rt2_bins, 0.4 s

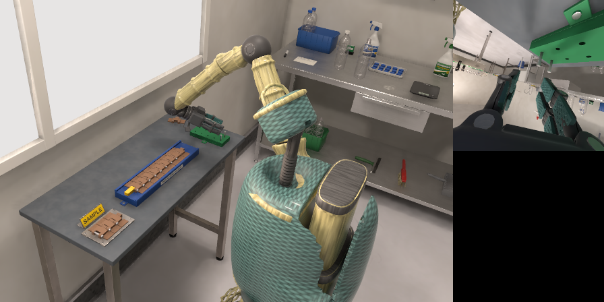R 548 -419 105, -74 -52 -43, 58 -82 -1, 44. Base. Camera -269 1087 1100, 38 -75 -55, -86 -50 9

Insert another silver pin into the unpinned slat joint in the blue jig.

0 124 118 129 119 140 115 156 128 128 128
